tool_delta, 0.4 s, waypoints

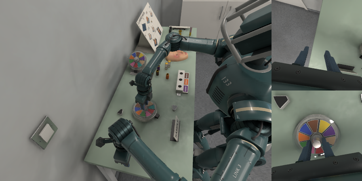R -14 756 582, -1 100 0, 49 0 87, 31. L -84 649 246, 0 100 0, 26 0 97, 47. Base. Camera 1620, -6 73 68, 100 9 0

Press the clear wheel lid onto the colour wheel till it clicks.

R500500494500500500509 L500500501 B500500500
